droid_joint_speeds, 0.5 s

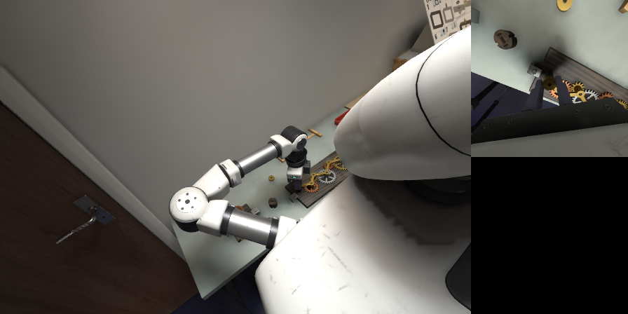R joints -45 105 83 138 75 83 -130, 523 -141 67, -1 -1 -100, 59 -80 0, 25. Torso joints 507. Base. Camera 147 202 746, 68 -26 -68, -56 -79 -26

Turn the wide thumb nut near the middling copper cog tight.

[0.03, -0.20, -0.08, -0.01, 0.07, 0.20, 1.95, 1.00, -0.003, 0.000, 0.000, 0.000]
